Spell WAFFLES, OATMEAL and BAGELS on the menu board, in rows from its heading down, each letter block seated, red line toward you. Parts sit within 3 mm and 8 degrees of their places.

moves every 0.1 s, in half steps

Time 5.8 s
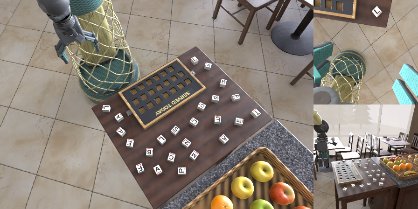C562 R420659392500600500410500457112e353517446

hold
B503500504
B510500516
B518501531
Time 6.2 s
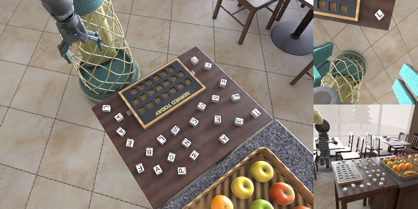C562 R425659392501600500411501454112e356517444

R507504497 B527501545
R508502498 B535502555
B540502565
R504500500 B543503570
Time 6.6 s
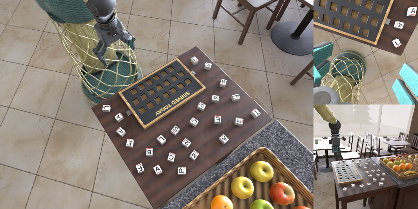C562 R460659390500600500421500439112e380517430

B543503571
R502500504 B543503569
B539502561
B533502552
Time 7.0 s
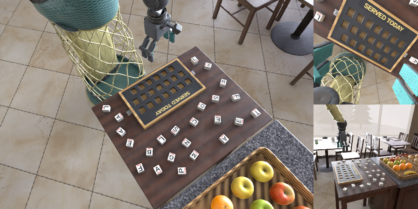C562 R499660395500600500434500425112e413517419

R496498500 B525501541
B517501526
R495496501 B508500512
R493498500
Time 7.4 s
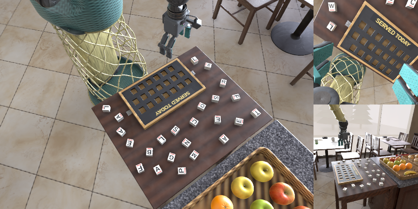C562 R511660398499600500440500420112e427517416

R493498500
hold
hold
R516516508500512500460
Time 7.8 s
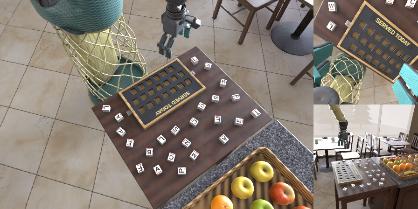C562 R510660398500600500440500420112e427517416

R533530515500528500460
R551550524500542500460
R567562529500550500460
R572572532500556500464
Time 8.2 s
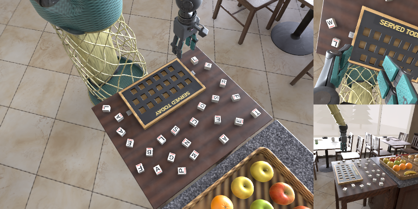C562 R520669403499600501419500441059e443522424

R574574533498558499500
R574576533498560499500
R575580534499562497500e593566535
R576582532499560497500e577568500
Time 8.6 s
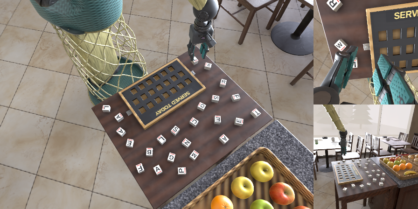C562 R538688411499600500401499488041e465535435

R575584531501560498500e571574480
R568580530501556498500e561572476
R559570526499548497500e551564477
R545552522499538497500e537550481
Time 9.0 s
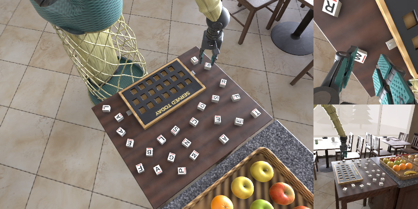C562 R552705417499600500404499526041e479551431

R529534513499526497500e523534486
R513516506e510518492
Re500504496
R500498500500500500500
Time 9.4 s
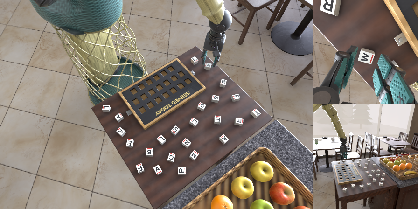C562 R555708418500600500406500534041e482555429

hold
hold
hold
hold
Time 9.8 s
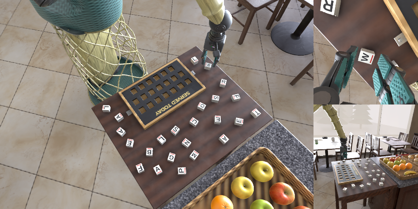C562 R555708418500600500406500534041e482555429

R499516502e505510484
R498532499e508522472
R498536499e510522480
R499526497e508516491
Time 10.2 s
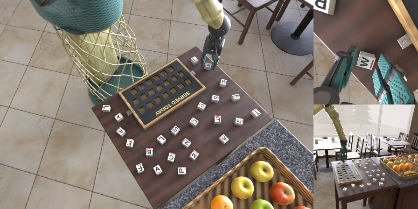C562 R555714418499600500406499534041e483559425

R499516502e507510497
R499512502498502499482
hold
R500502500500500500500
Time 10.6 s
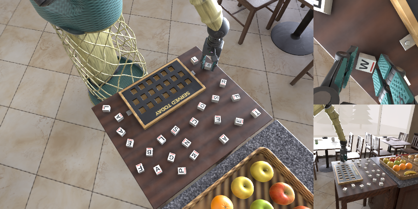C562 R555716418500600500406500535041e485561426

R500500500
hold
hold
R499496502
R499480502
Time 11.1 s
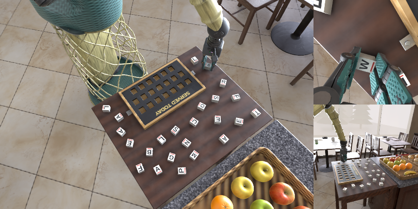C562 R555716418500600500406500535029e485561425

R497462498500502500492
R480456483500514500500
R460462466500528500500
R437472446500542500500
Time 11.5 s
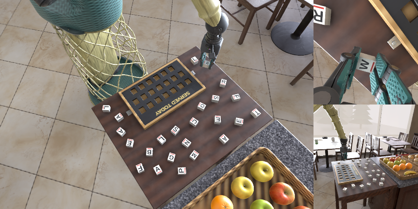C562 R550708414500600500411500545029e479553426

R420484435500552500500e463462480
R417494433500554500500e466470475
R423502435502552501500e474480482
R443506451501540503500e486490489
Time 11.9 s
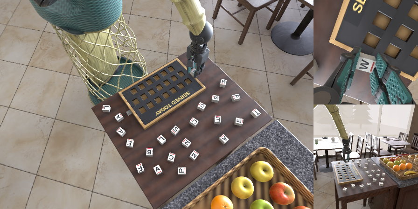C562 R533706400501600500434500575029e472547421

R464508471499526502500
R482512487
R493518496
R500514500500500500500
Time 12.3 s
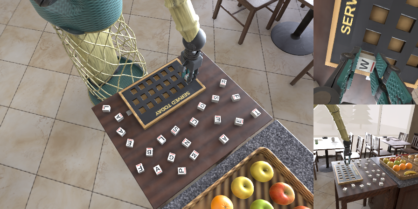C562 R528709396500600500444500583029e472547420

hold
hold
hold
R500512500
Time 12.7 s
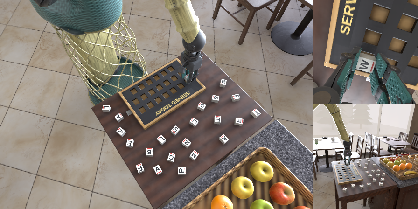C562 R528709396500600500444500583029e473548420

R500524500
R500522500
R502512501500500500511
hold
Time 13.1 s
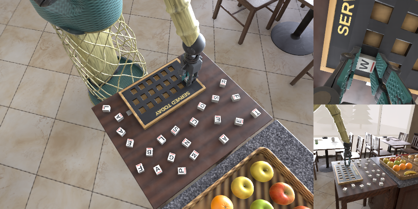C562 R528714396500600500444500583031e475551419

hold
hold
R500496500
R500478500
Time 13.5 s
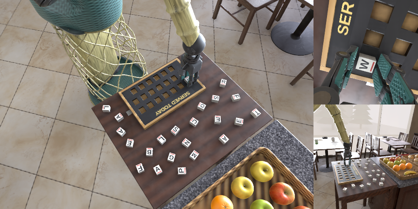C562 R528713396500600500444500583041e475551419

R499462497
R508464479
R519476458
R531486430500498500500e494514459
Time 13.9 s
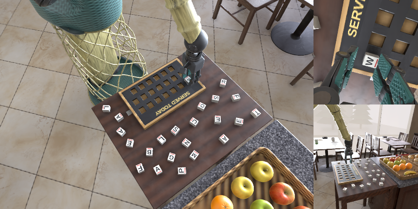C562 R530707391500600500444500583041e472547418

R538488411e495522446
R541488401500498500500e497530442
R542490399e501536444
R543494398498498499500e504542444
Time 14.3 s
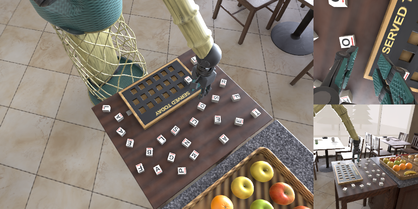C562 R539704371500600501442499582041e471554406

R543498398498496499500e504546444
R543500398e507552446
R543502398498498499500e509558447
R545506399498498499500
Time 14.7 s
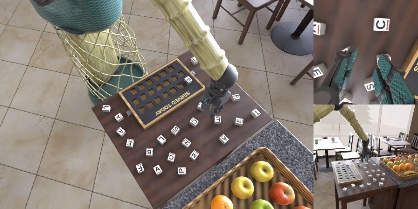C562 R548704348500600500441499581041e472565393

R544510400498496499500
R540514407
R535518418498498499500
R527524439
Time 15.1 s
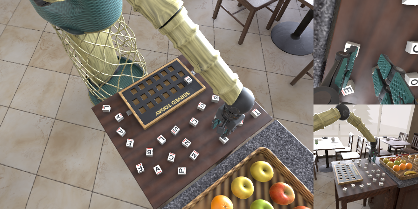C562 R557707328499600501439499579041e475582383

R518528462
R509518482
hold
R501498503
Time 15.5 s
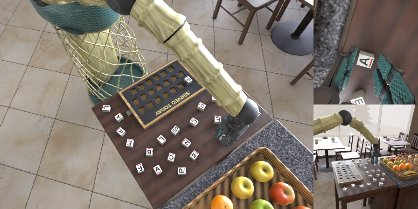C562 R560711322500600500439500579041e477589381

hold
hold
hold
R502516501
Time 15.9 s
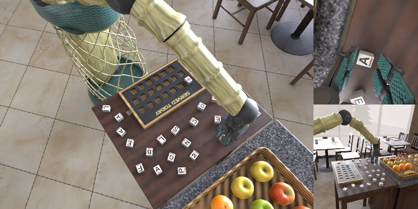C562 R560711322500600500439500579041e477589381

R503530499500498500500
R503530499
R503516499500500500482
R499506502
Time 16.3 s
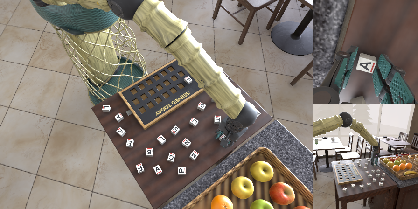C562 R560717322499600500438500579041e478593380

R499500502
hold
hold
hold
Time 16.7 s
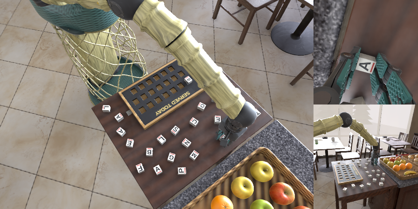C562 R560717322500600500438500579031e478593380

hold
hold
R500496500500500500491
R500480500
R497460505e487470499
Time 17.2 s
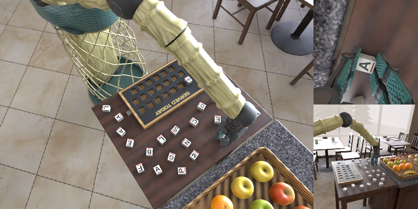C562 R560716322500600500438500579029e478592380

R486446524e480442509
R470444550
R455452578500502500500
R443466599
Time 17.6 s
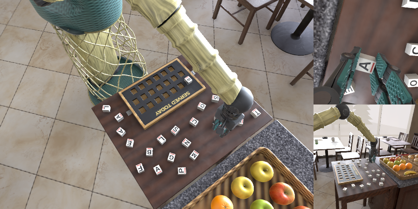C562 R554704332501600499439501579029e473575385

R435480608502504501500
R434490610e476420551
R433496611502504501500e478430552
R432500613e483436555
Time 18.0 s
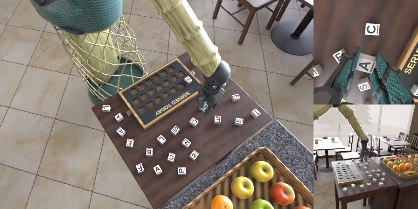C562 R540702355501600499441501581029e468556397

R431504615501504503500e488444558
R433508611
R437514604503504502500
R445516591
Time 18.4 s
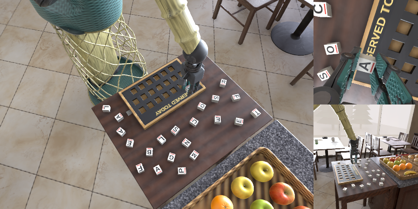C562 R527703376501600499443501582029e466545410

R459520568502502501500
R475522546
R488528523
R496530507
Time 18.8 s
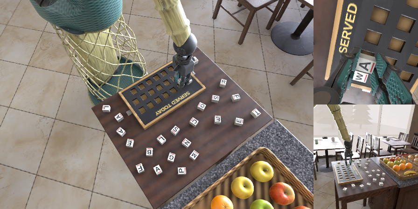C562 R519708389500600500444500583029e468545415

R500518500
R500504500
hold
hold
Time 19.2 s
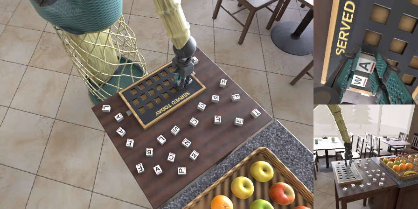C562 R519710389500600500444500583029e469546415

R502512501
R503522499
R500520500
R500510500500500500512
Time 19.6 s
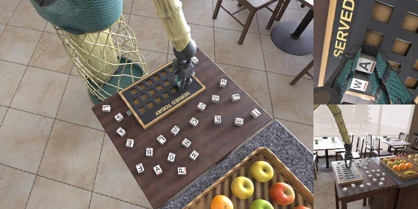C562 R519714389500600500444500583029e471548414

hold
hold
hold
R500498500
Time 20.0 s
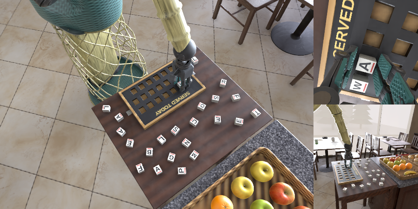C562 R519714389500600500444500583042e471549414

R500480500
R504462500500498500500e479476504
R526462495500486500500e483484494
R553474485500470500500
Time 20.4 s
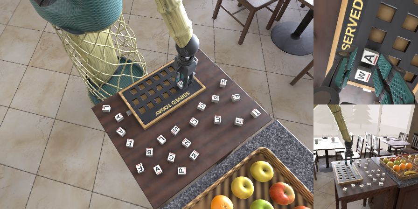C562 R523707389500600500438500578042e468546414

R584484474500454500500
R606488468500442500500
R618490466500434500500
R622494464500432500500e524568445
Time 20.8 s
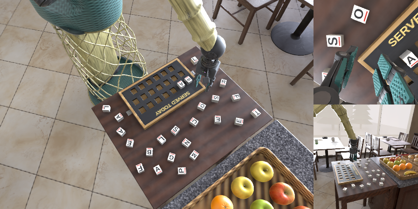C562 R543705383500600500413500549042e471554406

R625500463498432499500e528580442
R623506462498432499500
R616512467499436497500
R601520472501444498500
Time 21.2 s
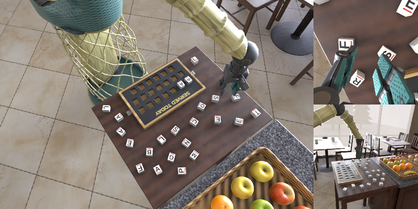C562 R569706375499600500400499501042e478572395

R575526480499458497500
R549530485499472497500
R525520494
R507508500499496497500
